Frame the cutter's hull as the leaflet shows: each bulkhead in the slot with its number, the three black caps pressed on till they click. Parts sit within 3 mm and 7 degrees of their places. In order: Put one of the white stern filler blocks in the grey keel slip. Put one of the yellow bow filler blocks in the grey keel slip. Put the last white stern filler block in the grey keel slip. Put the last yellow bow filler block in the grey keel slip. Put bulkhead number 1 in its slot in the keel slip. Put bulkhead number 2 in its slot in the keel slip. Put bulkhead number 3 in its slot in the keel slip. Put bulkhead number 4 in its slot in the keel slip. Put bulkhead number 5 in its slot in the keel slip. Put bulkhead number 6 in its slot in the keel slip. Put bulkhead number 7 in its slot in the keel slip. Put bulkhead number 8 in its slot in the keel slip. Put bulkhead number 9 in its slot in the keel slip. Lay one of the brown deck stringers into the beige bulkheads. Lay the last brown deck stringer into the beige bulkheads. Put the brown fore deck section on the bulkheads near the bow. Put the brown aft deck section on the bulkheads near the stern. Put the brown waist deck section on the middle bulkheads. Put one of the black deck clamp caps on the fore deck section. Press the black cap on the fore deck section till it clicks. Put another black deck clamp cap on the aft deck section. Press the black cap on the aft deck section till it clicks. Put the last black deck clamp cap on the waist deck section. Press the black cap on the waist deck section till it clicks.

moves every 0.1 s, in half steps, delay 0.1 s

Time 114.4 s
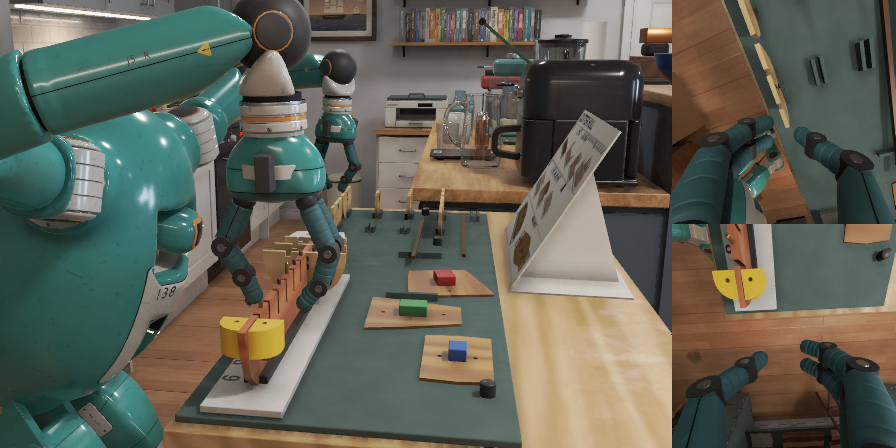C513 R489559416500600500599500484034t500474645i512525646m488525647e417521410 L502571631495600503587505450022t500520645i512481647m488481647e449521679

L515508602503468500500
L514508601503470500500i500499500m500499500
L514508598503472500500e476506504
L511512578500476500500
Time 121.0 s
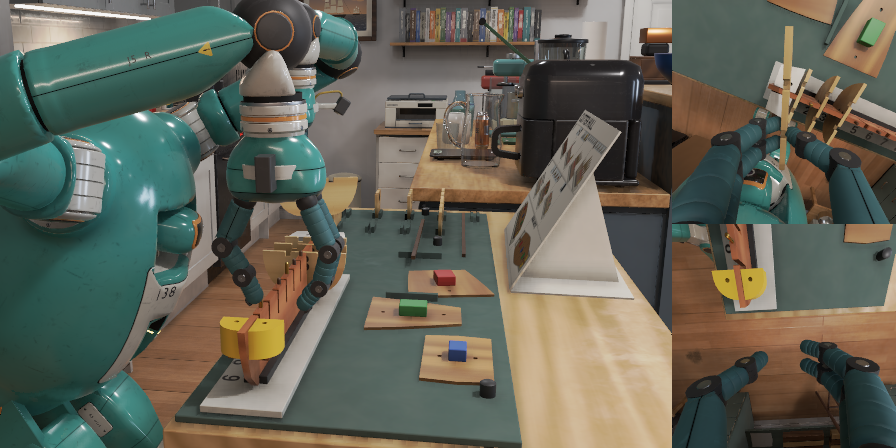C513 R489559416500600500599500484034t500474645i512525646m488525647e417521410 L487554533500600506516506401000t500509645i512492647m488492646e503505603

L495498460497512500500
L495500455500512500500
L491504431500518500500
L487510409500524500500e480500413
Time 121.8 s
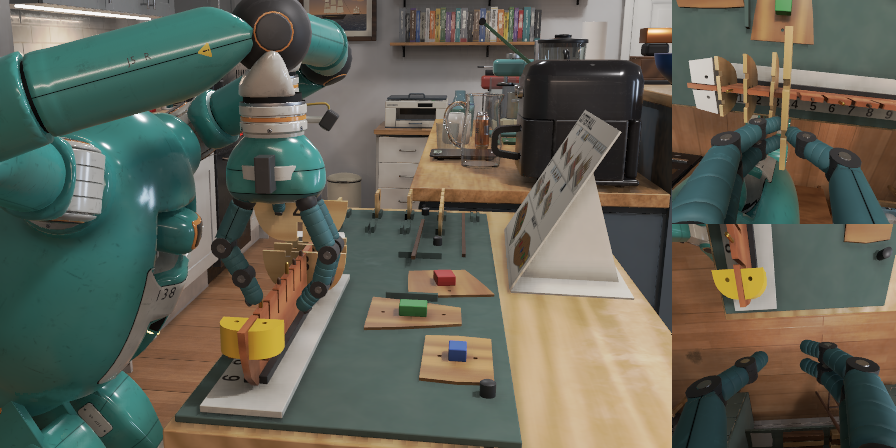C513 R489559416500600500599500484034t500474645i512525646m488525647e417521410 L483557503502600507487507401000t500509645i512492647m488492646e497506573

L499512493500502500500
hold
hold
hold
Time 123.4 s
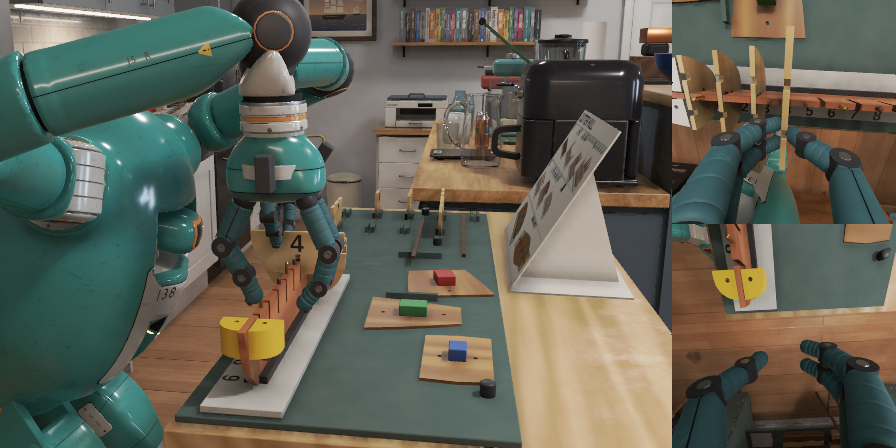C513 R489559416500600500599500484034t500474645i512525646m488525647e417521410 L482567501504600506484506401000t500509645i512492646m488492646e498511571

hold
hold
L499504499499498501500
L499510499
L500512500499500501500
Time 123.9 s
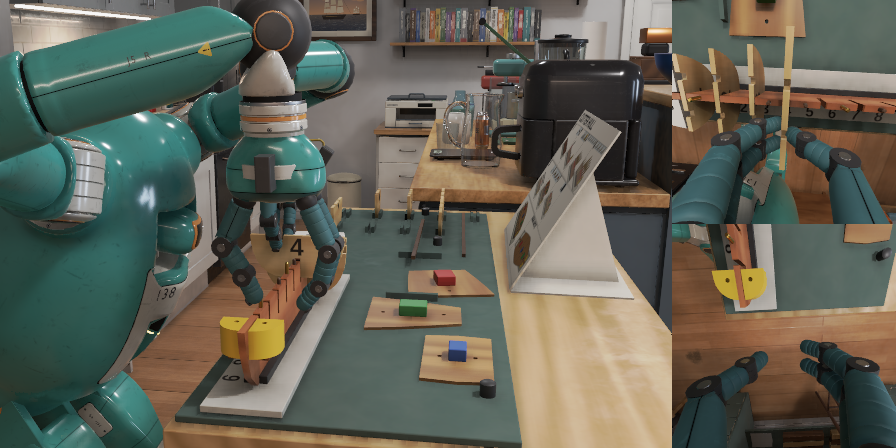C513 R489559416500600500599500484034t500474645i512525646m488525647e417521410 L482568501504600505485506401000t500509645i512492646m488492646e499512571

L500514500
L500518500
L501524499
L501524499
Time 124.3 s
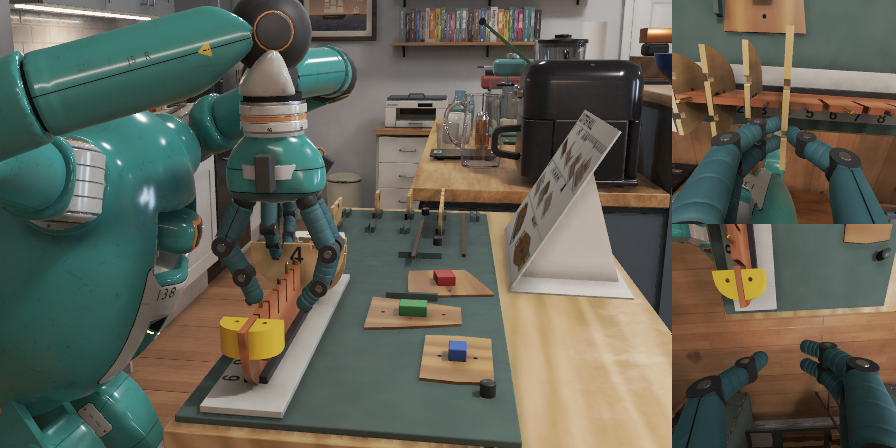C513 R489559416500600500599500484034t500474645i512525646m488525647e417521410 L482572501503600505485505401000t500509645i512492646m488492646e500514571

L500522500
L500518500
L500512500
L500506500
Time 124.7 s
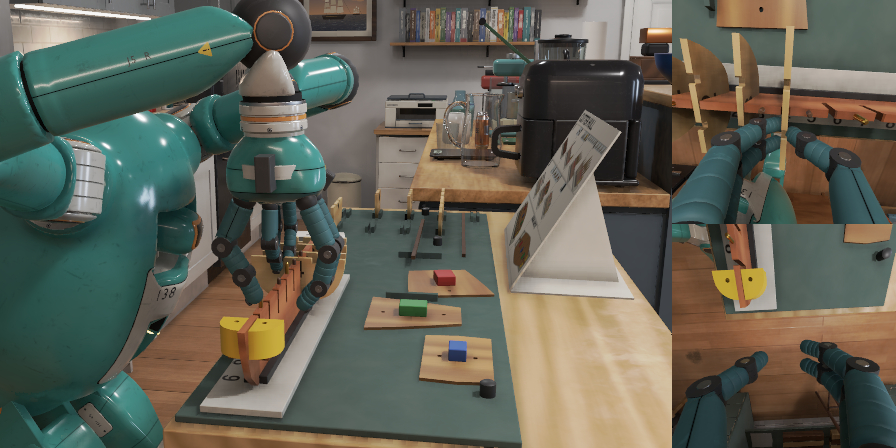C513 R489559416500600500599500484034t500474645i512525646m488525647e417521410 L482576501503600505485505401000t500509645i512492646m488492646e500516571

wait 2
Lt500486493i500513494
Lt500493497i500506497m500506498
Lt500501500i500499500m500499500
Lt500502500i500498500m500498500
Lt500503500i500497500m500497500
Lt500503500i500497500m500496500
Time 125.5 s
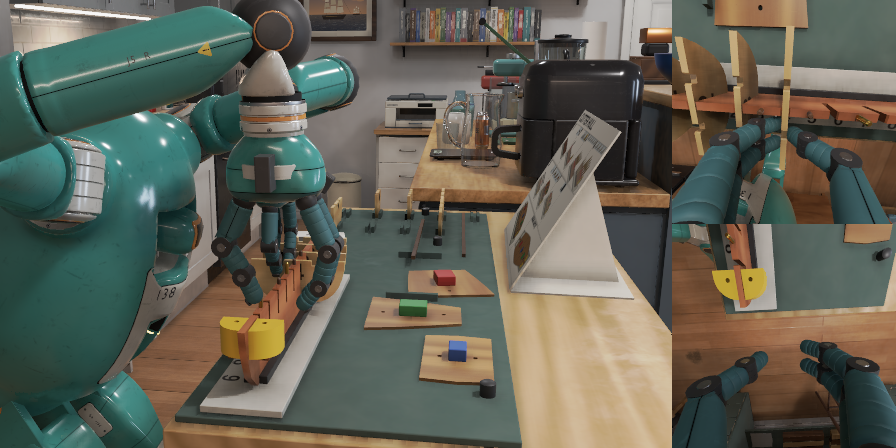C513 R489559416500600500599500484034t500474645i512525646m488525647e417521410 L482577501503600505484505401004t500511645i512490646m488490646e501517571

Lt500506500i500494500m500494500
Lt500505500
hold
hold
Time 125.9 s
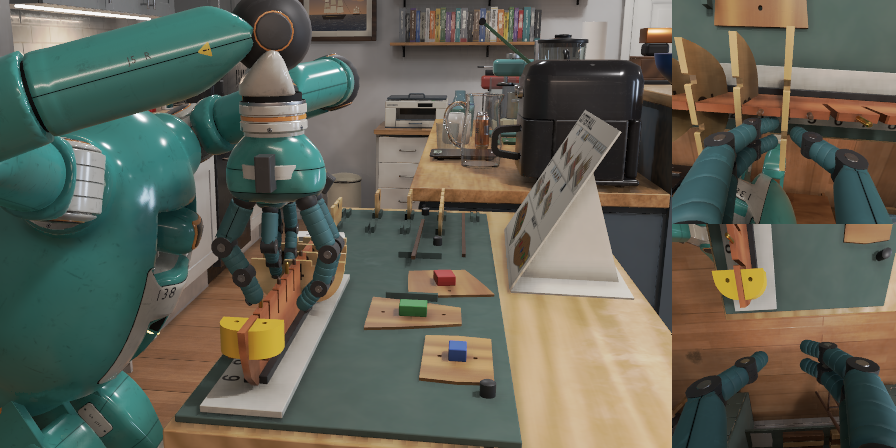C513 R489559416500600500599500484034t500474645i512525646m488525647e417521410 L482577501503600505484505401014t500516645i512486646m488485646e501517571

Li500499500
L500490500
L500474500
L507452510500496500500
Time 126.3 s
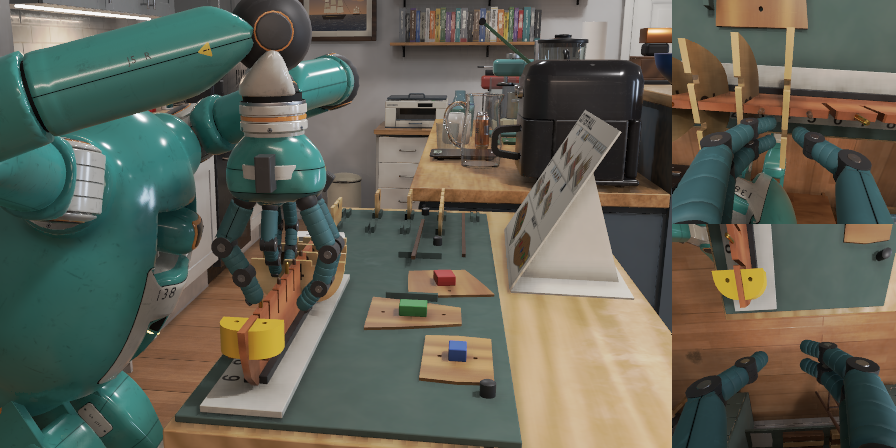C513 R489559416500600500599500484034t500474645i512525646m488525647e417521410 L482576501503600505484505401017t500518645i512484646m488484646e500516571

L515434524500490500500i500499500m500499500
L529442550500482500500
L544468574499474501500
L548488581499470501500
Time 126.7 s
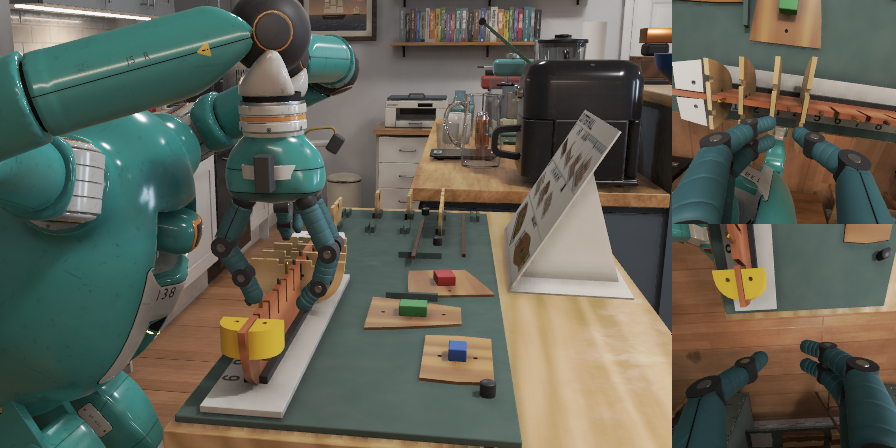C513 R489559416500600500599500484034t500474645i512525646m488525647e417521410 L487564509503600505494505400017t500518645i512483646m488483646e501510577

L543496573500474500500
L532498553500482500500
L521500533501488501500t500501500
L521502536501486501500e502498534
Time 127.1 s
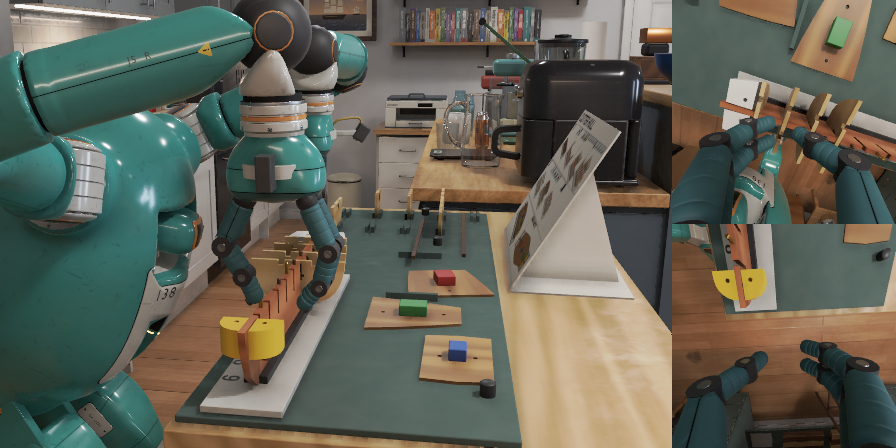C513 R489559416500600500599500484034t500474645i512525646m488525647e417521410 L495563523501600504512503401018t500518645i512483647m488483646e505510594

L533504554500480500500e502498557
L544506574500472500500e500500575
L551510584500468500500t500501500i500499500m500499500
L554510590500468500500
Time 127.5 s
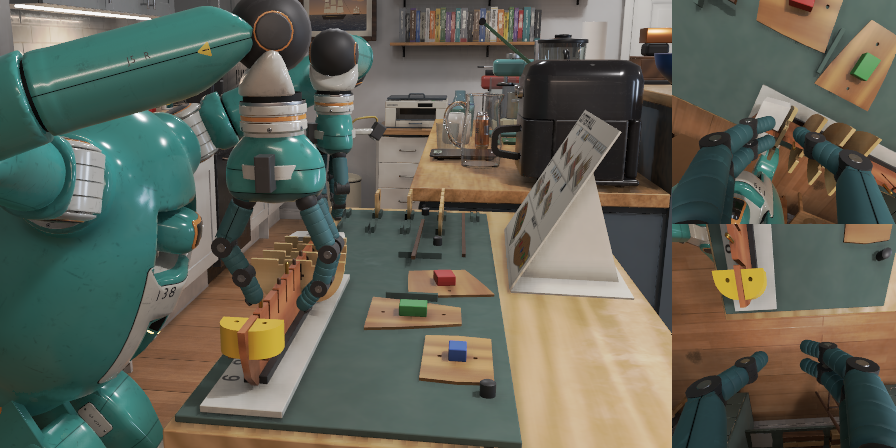C513 R489559416500600500599500484034t500474645i512525646m488525647e417521410 L503564536500600504529504404019t500519645i512483647m488483646e505510606

L555510592500468500500
L554510590500466500500
L554510590501466501500m500499500
L554510590501466501500
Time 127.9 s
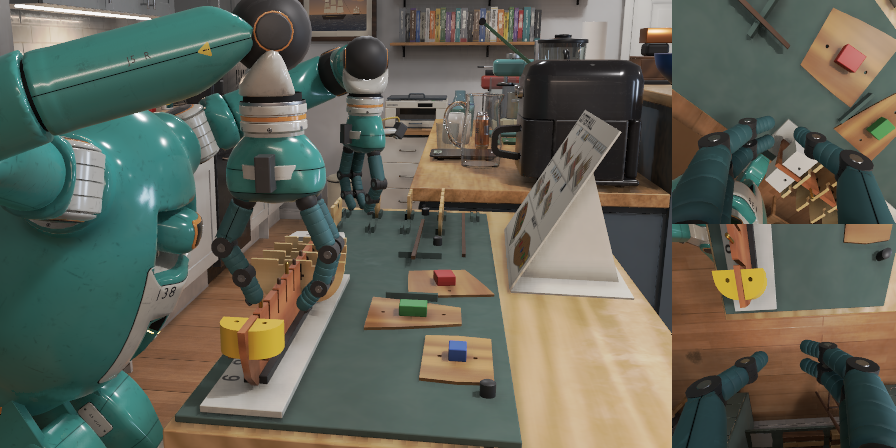C513 R489559416500600500599500484034t500474645i512525646m488525647e417521410 L515566555499600503552503414020t500519645i512482647m488482646e503514625

L555510592500466500500
L555510592500468500500e472508560
L554510590501468501500t500501500i500499500e472504552
L554510587501468501500
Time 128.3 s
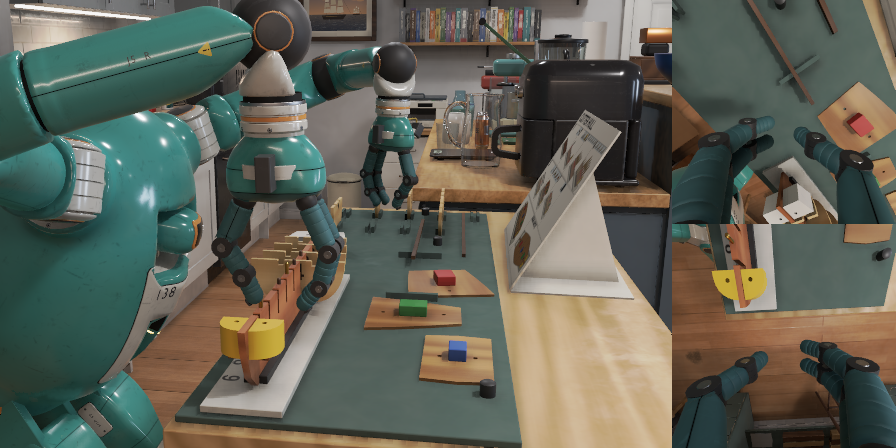C513 R489559416500600500599500484034t500474645i512525646m488525647e417521410 L527568575497600502571504430021t500519645i512482647m488481646e498517640

L555510589503466500500
L555510592503466500500
L554510590500466500500t500501500i500499500m500499500
L554510590500468500500
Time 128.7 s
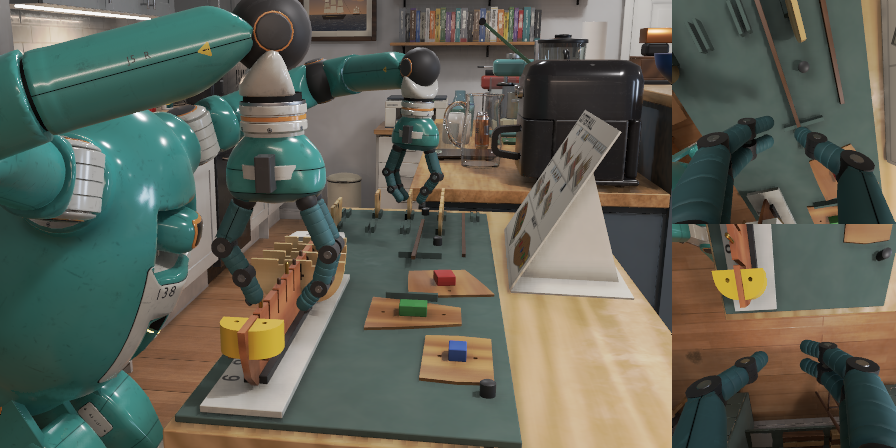C513 R489559416500600500599500484034t500474645i512525646m488525647e417520410 L539570595496600503587505451022t500520645i512481647m488481646e493519649

L554510590503468500500
L554510587503468500500
L554512584501468499500e499506504
L541516569500474500500e499502501
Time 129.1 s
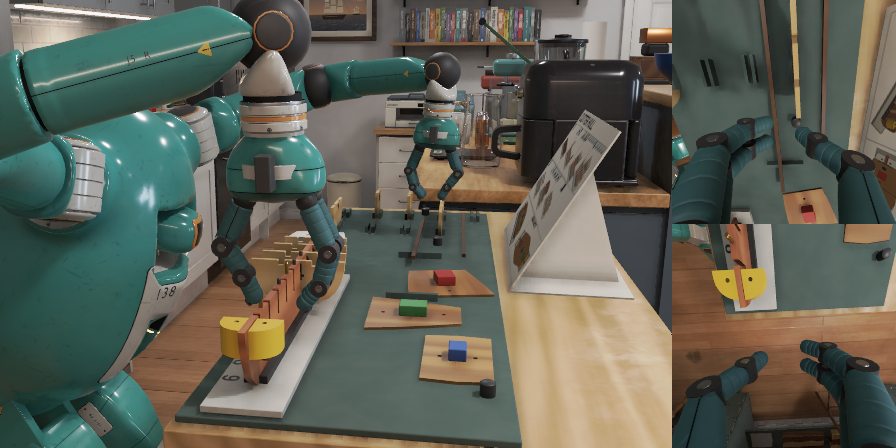C513 R489559416500600500599500484034t500474645i512525646m488525647e417520410 L551573615494600502596506474023t500521645i512480647m488481646e491522653

L525518543500484500500e503506500
L512514519
L506508506501498499500
hold
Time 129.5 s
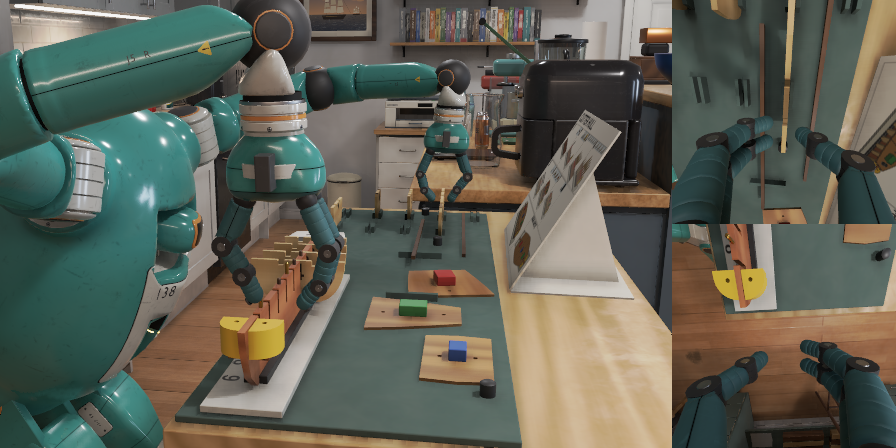C513 R489559416500600500599500484034t500474645i512525646m488525647e417520410 L556576623494600501598506484024t500521645i512480647m488480646e491523653

hold
hold
L500508500
L499518499501502501500t500497500i500503500m500503500
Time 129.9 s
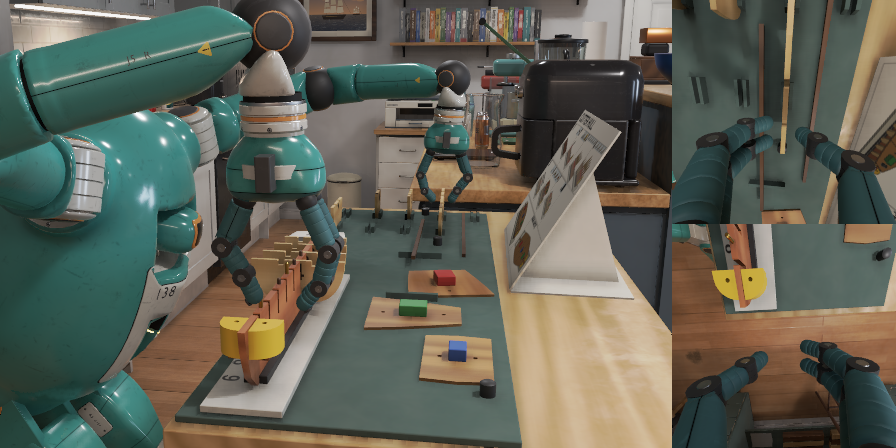C513 R489559416500600500599500484034t500474645i512525646m488525647e417520410 L556576623495600502599506484024t500521645i512480647m488480646e491523653

L499526499t500496499i500503499m500503499
L500530500t500497500i500503500m500503500
L499528501
L500520500t500493498i500506499m500505499
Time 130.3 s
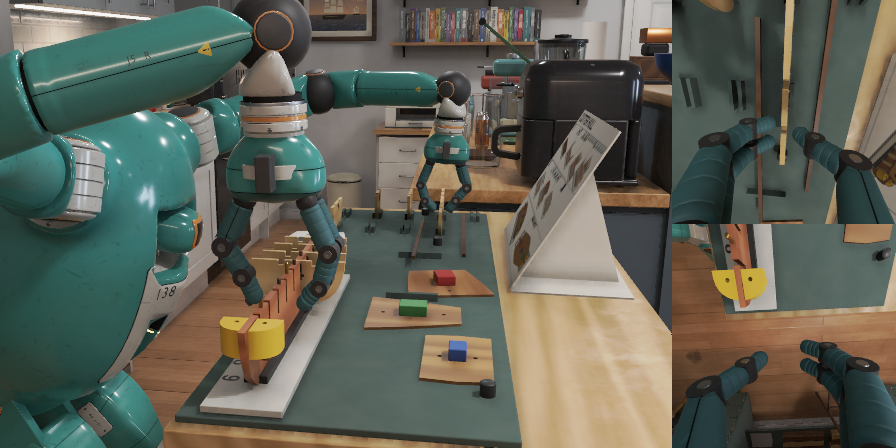C513 R489559416500600500599500484034t500474645i512525646m488525647e417520410 L556582623494600503598507483018t500518645i512483646m488483646e492525653

L500510500t500499500i500501500m500501500
L500504500t500493498i500506498m500505498
Lt500501502i500500501m500500501
Lt500498499i500503499m500502499
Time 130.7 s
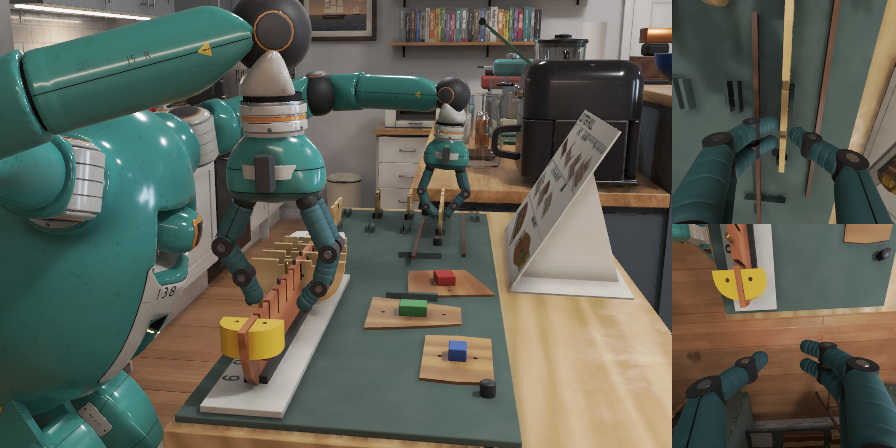C513 R489559416500600500599500484034t500474645i512525646m488525647e417520410 L556584623494600503598507483010t500513644i512487646m488486645e492526654

Lt500500501i500501501m500500501
Lt500497501i500504501m500503501
Li500503501
Lt500497500i500504500m500504500
Lt500495500i500506500m500505500
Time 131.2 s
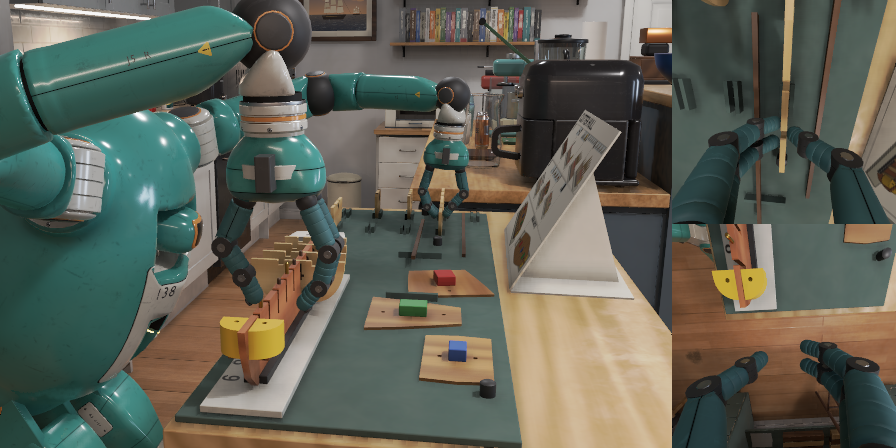C513 R489559416500600500599500484034t500474645i512525646m488525647e417520410 L556584623494600502598507483005t500511646i512489647m488488647e492526654

Lt500499500i500501500m500505500
Lt500499499i500502499m500501499
Lt500492496i500506497m500505497
Lt500485493i500511495m500509495
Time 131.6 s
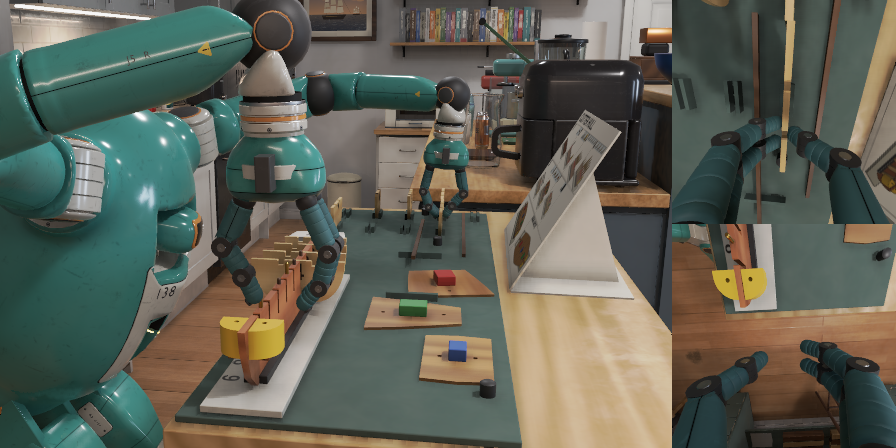C513 R489559416500600500599500484034t500474645i512525646m488525647e417520410 L556584623494600502598507483004t500511646i512491647m488491647e492526654

L500498500t500482492i500513494m500512495
L500484500t500484492i500513494m500512495
L499464499i500514494
L497434494
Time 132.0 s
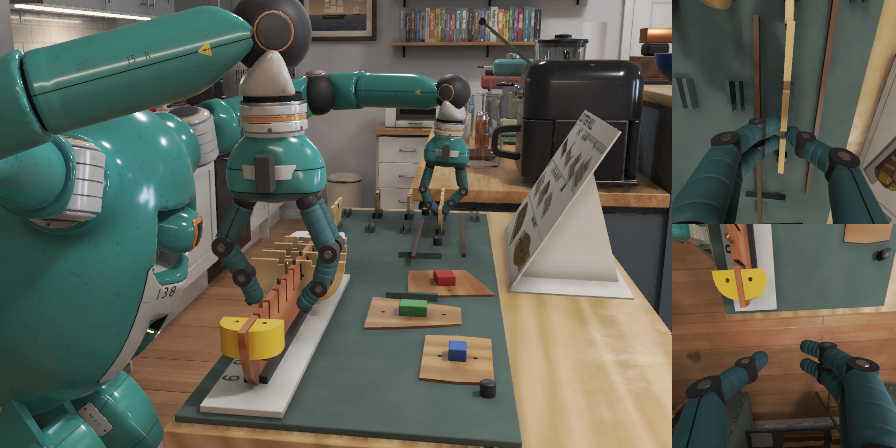C513 R489559416500600500599500484034t500474645i512525646m488525647e417520410 L556582623494600502598506483001t500509645i512491647m488491646e492525654

L490416484501504499500
L474434453501516499500
L458464424500526500500
L451482411499530501500e503484489
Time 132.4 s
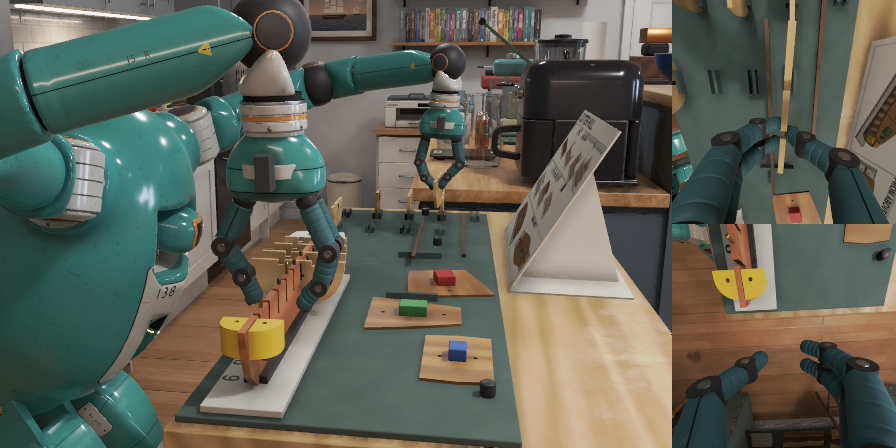C513 R489559416500600500599500484034t500474645i512525646m488525647e417520410 L552568616495600503597506475000t500509645i512492647m488491646e491521652

L448486409499530501500e505482485
L447488407500532500500
L448488409500532500500
L449486407497530500500
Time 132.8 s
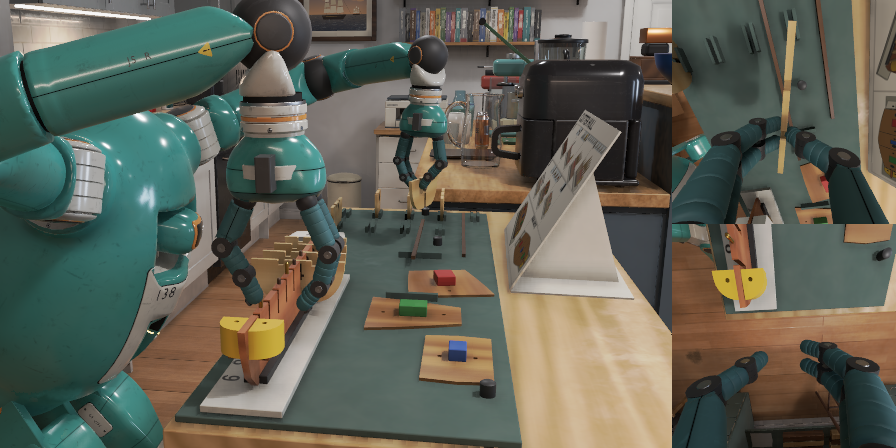C513 R489559416500600500599500484034t500474645i512525646m488525647e417521410 L541564596496600504588505453000t500509645i512491647m488491646e492517649

L449486407497530500500
L448488409500532500500
L449488407500532500500e522482448
L449488407499530501500e521480444
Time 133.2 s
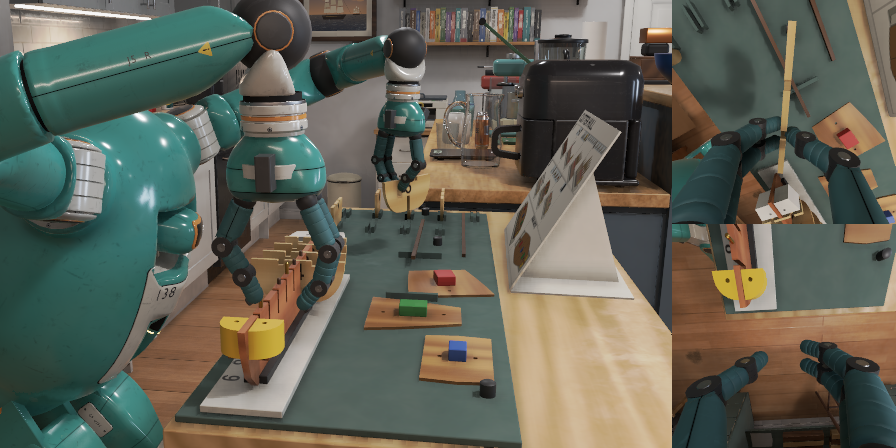C513 R489559416500600500599500484034t500474645i512525646m488525647e417521410 L529562575498600505575505434000t500509645i512491647m488491646e497515641

L449486407499532501500
L448486409500532500500
L448488409500530500500
L448488409500530500500
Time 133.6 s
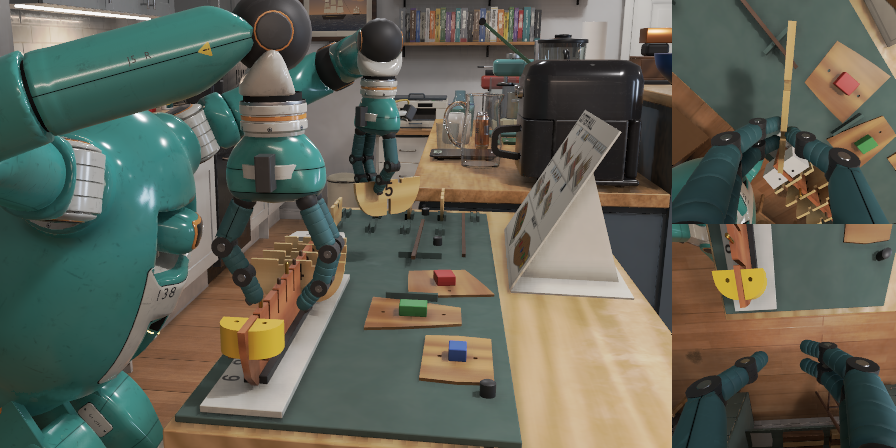C513 R489559416500600500599500484034t500474645i512525646m488525647e417521410 L518559555499600505557505418000t500509645i512491647m488491646e502511627

L449486407499532501500
L449486407499532501500e504482415
L449490407500530500500
L449490407500530500500
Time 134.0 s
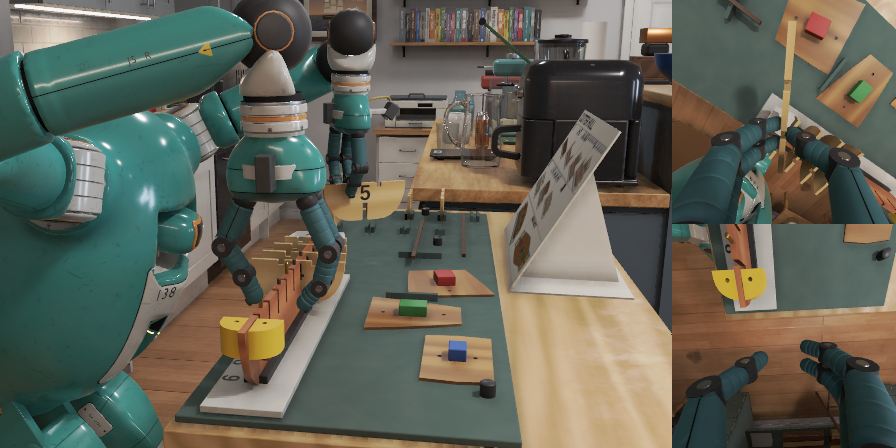C513 R489559416500600500599500484034t500474645i512525646m488525647e417521410 L506556535499600506536505407000t500509645i512491647m488491646e504508609

L448492406500532500500
L447494407500532500500
L448496409500532500500
L449496407497532500500
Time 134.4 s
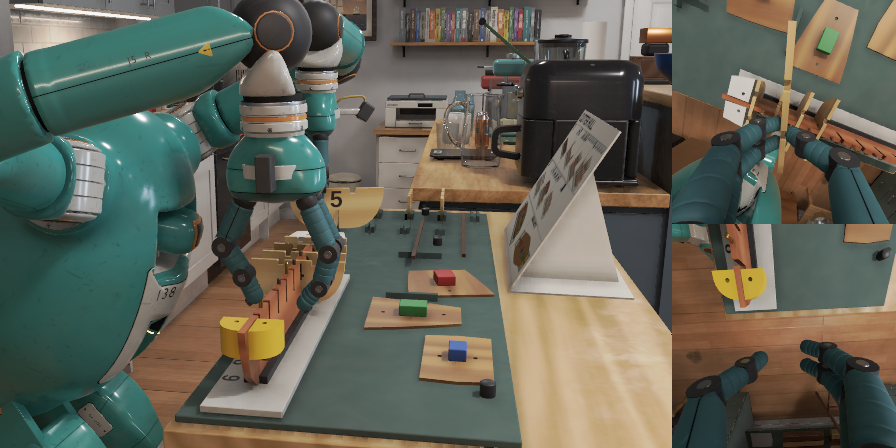C513 R489559416500600500599500484034t500474645i512525646m488525647e417521410 L495554514501600507513507401000t500509645i512492647m488491646e502506587

L449498407497530500500
L452504413500528500500
L456512423500526500500
L471524450500518500500
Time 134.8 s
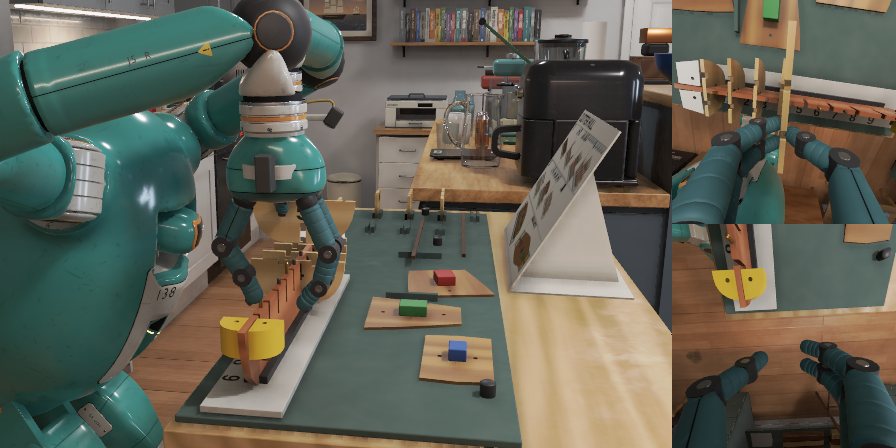C513 R489559416500600500599500484034t500474645i512525646m488525647e417521410 L484555495502600507490507401000t500509645i512492647m488491646e494507567

L488530476
L499520493497502500500
hold
hold
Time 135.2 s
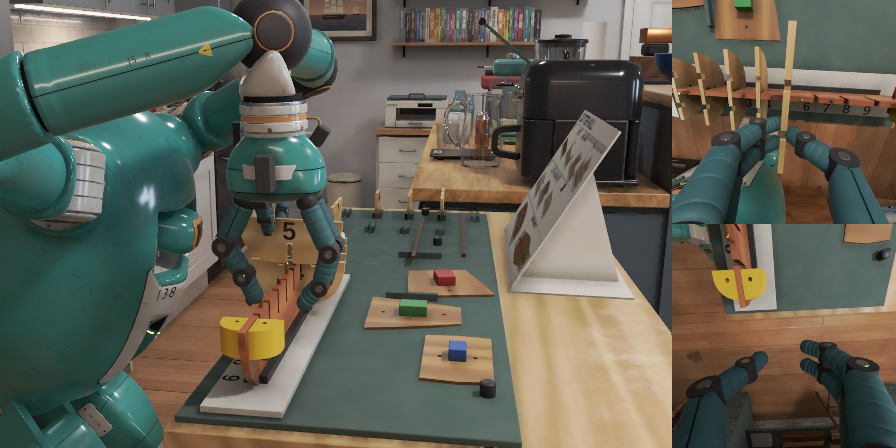C513 R489559416500600500599500484034t500474645i512525646m488525647e417521410 L481560490502600506484506401000t500509645i512492647m488491646e491510560

hold
L499504501501498496500
L497506500503496492500
L497506500
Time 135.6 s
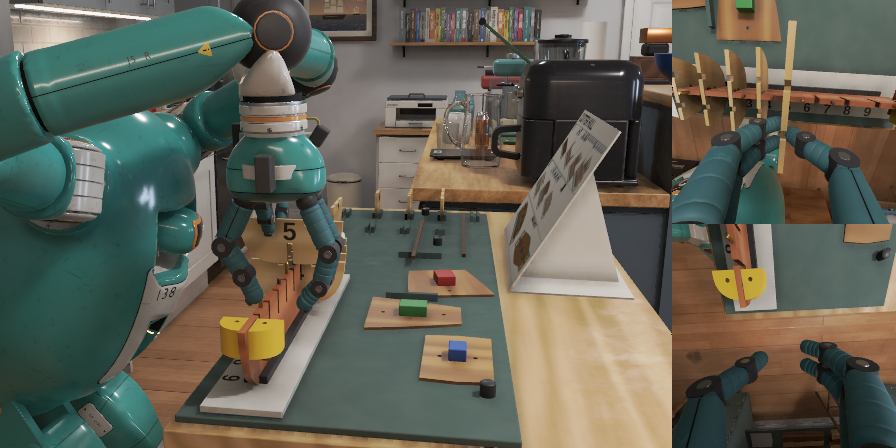C513 R489559416500600500599500484034t500474645i512525646m488525647e417521410 L481560490504600507485507401000t500509645i512492647m488491646e491510560

L500506500500498497500
L500506500
L500506500
L500508500
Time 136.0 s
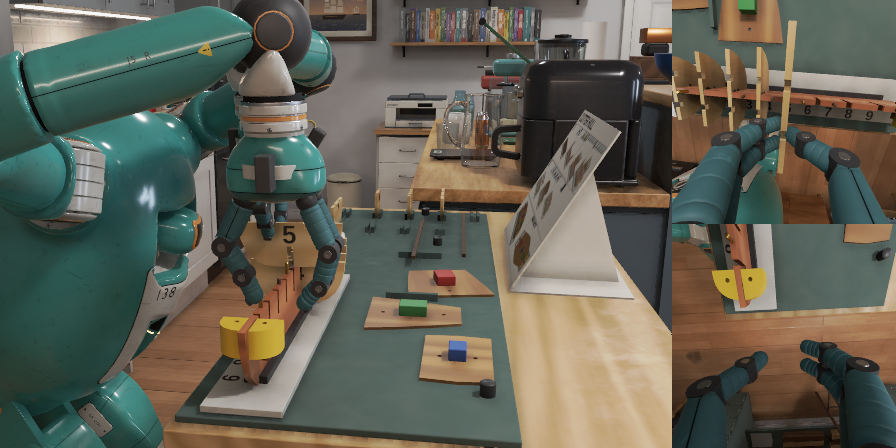C513 R489559416500600500599500484034t500474645i512525646m488525647e417521410 L480561490506600507487508401000t500509645i512492647m488491646e491509559

L500512500
L500516500
L500522500
L500524500
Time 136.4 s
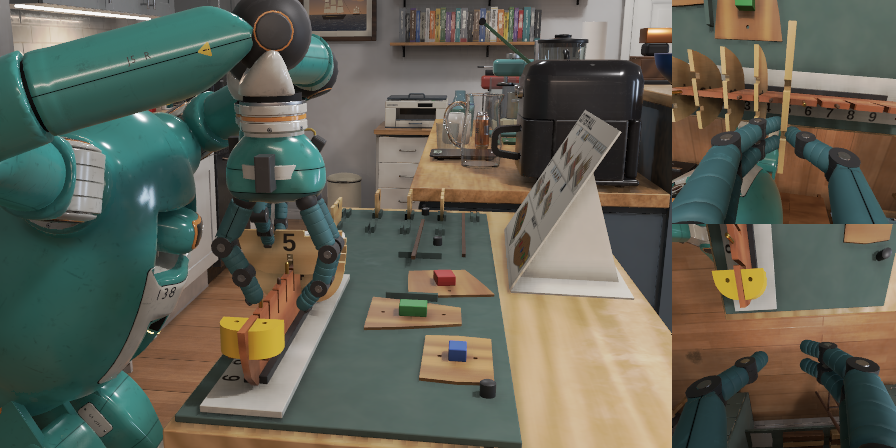C513 R489559416500600500599500484034t500474645i512525646m488525647e417521410 L480564490506600507487508401000t500509645i512492647m488491646e492511559

L500522500i500515493
L500514500
hold
hold
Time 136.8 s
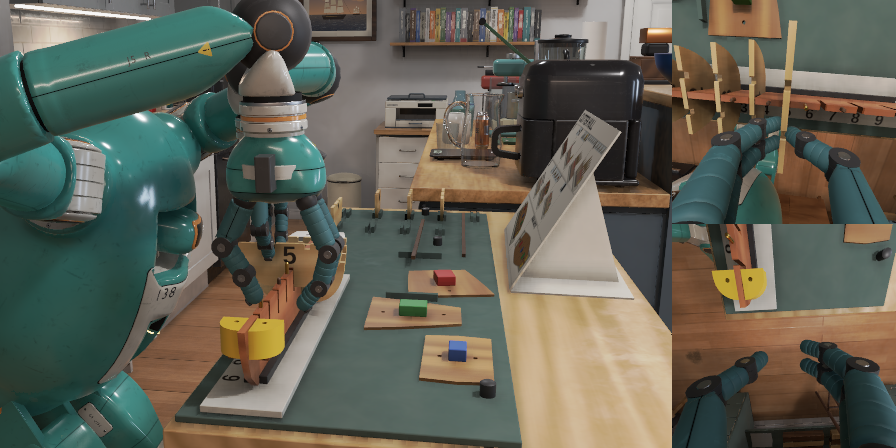C513 R489559416500600500599500484034t500474645i512525646m488525647e417521410 L480568490506600507487508401000t500509645i512492647m488491646e493513559

hold
L500500500499500504500
L501500501497498508500e506498509
L501504501
L500506500
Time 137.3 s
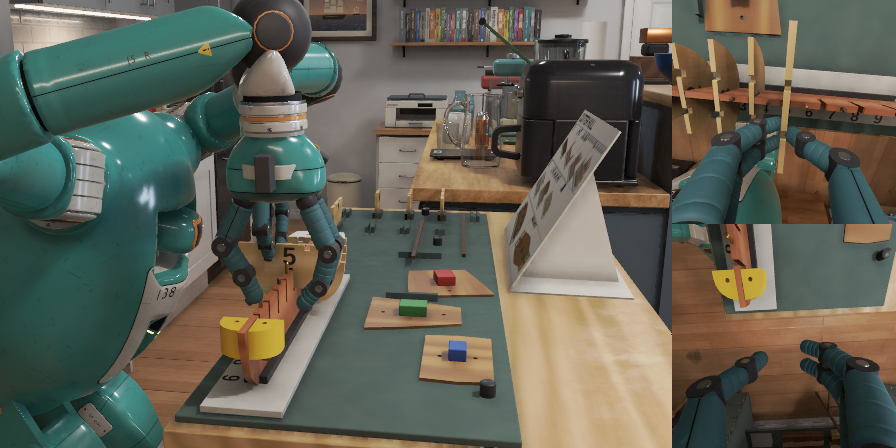C513 R489559416500600500599500484034t500474645i512525646m488525647e417521410 L481568490503600506487506401000t500509645i512492647m488491646e493513560

L499512499
L500514500
L500520500
L500522500
